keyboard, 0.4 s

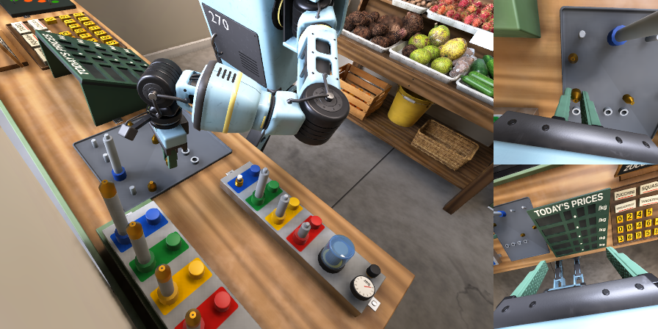R -381 201 837, 0 100 0, -69 0 72, 110. L -123 510 463, 0 100 0, -53 0 85, 19. Base. Camera 575, 9 73 67, 99 -12 0

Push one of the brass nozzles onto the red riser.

L> d62 r30 s56 x8
